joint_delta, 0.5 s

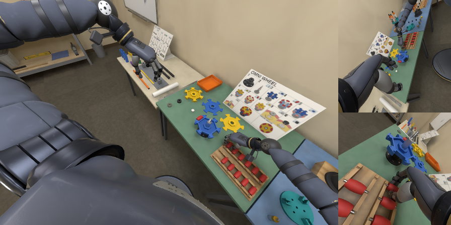R joints 38 45 -66 85 79 -41 -39, 507 -180 834, 0 0 -100, 46 89 0, 19, tips 15 29 124, 24 63 125, 6 63 126, -10 40 64, -21 39 58. L joints -17 109 23 112 138 -63 -51, 421 299 1230, 0 -1 -100, -31 95 -1, 49, tips 15 -15 124, 24 -79 126, 6 -79 125, -10 -41 66, -22 -40 59. Torso joints 821. Base. Camera 114 35 1522, 51 28 -81, 47 -88 0

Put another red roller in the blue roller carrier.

R571503496602345406832485t501515496i499493498m500493497r500500495l501500496 L498501501498501500499501t500500500i500500500m500499500r500500500l500500499 B500500500
